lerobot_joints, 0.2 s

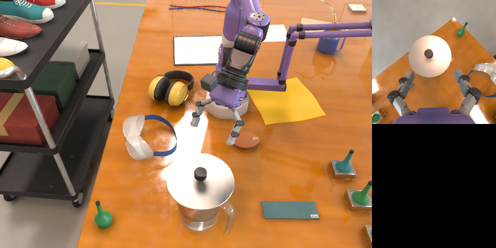R joints -8 1 102 30 44 -167, 377 -49 238, 50 -29 -82, -53 -84 -3, 82. Camera 874 -54 762, -71 -7 -70, -10 100 0
{"j1.pos": -7.9, "j2.pos": 1.1, "j3.pos": 101.6, "j4.pos": 29.8, "j5.pos": 44.0, "j6.pos": -166.6, "grip.pos": 100}

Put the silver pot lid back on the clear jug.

{"j1.pos": -8.2, "j2.pos": 0.5, "j3.pos": 101.7, "j4.pos": 30.6, "j5.pos": 44.9, "j6.pos": -167.0, "grip.pos": 100}
